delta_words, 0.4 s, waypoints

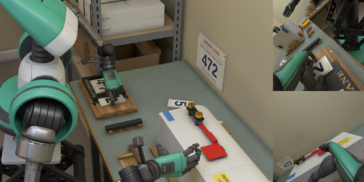R 121 906 1067, 19 28 94, 98 -10 -17, 96, tips 15 -12 123, 21 106 124, 4 106 125, -13 107 122, -28 104 102. L -123 1124 1637, -1 100 2, -32 -2 95, 33, tips 16 -15 109, 16 -80 109, 6 -45 63, -10 -43 56, -22 -41 51. Base. Camera 1157, 0 55 84, 100 1 0

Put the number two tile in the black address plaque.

R right 0 L left 6 up 1 away 15 close 15t501480493i503523491m500500500r500500500l500500500 B500500500
